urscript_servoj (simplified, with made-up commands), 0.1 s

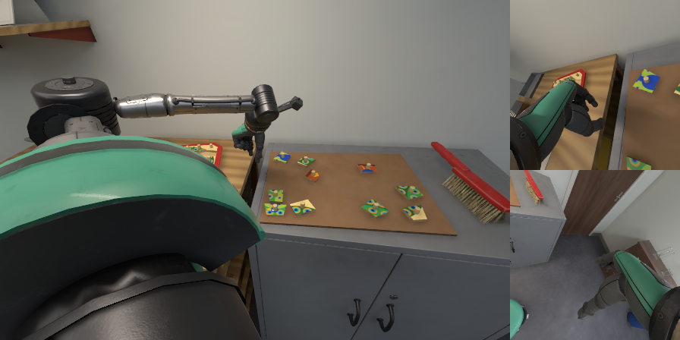R joints 109 96 -60 138 -82 94 -138, 320 -300 1205, 0 0 -100, 100 0 0, 96, tips 15 -12 123, 21 106 124, 4 106 125, -13 107 122, -28 104 102. L joints 66 105 -70 115 57 -89 104, 336 579 992, -1 0 -100, -3 -100 0, 15, tips 15 -26 124, 15 -68 126, 6 -43 74, -10 -40 66, -22 -39 59. Torso joints 289. Base. Head 60 35. Camera 79 76 1359, 36 71 -60, 86 -50 -7
right: servoj([1.9097, 1.6786, -1.0435, 2.4062, -1.4365, 1.6422, -2.4019])
right: rq_move(0)
right: set_thumb([0.015, -0.012, 0.123])
right: set_index([0.021, 0.106, 0.124])
right: set_middle([0.004, 0.106, 0.125])
right: set_ring([-0.013, 0.107, 0.122])
right: set_little([-0.028, 0.104, 0.102])
left: servoj([1.1530, 1.8239, -1.2191, 2.0106, 0.9882, -1.5473, 1.8080])
left: rq_move(216)
left: set_thumb([0.015, -0.026, 0.124])
left: set_index([0.015, -0.068, 0.126])
left: set_middle([0.006, -0.043, 0.074])
left: set_ring([-0.010, -0.040, 0.066])
left: set_little([-0.022, -0.039, 0.059])
set_torso([0.289])
set_base([0.000, 0.000, 0.0000])
set_head([1.0488, 0.6057])

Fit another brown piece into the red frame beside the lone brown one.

left: servoj([1.1458, 1.7429, -1.1853, 2.0154, 0.9471, -1.4807, 1.6692])
left: set_thumb([0.015, -0.026, 0.125])
left: set_middle([0.007, -0.043, 0.074])
left: set_little([-0.021, -0.039, 0.059])
set_head([1.0475, 0.6056])
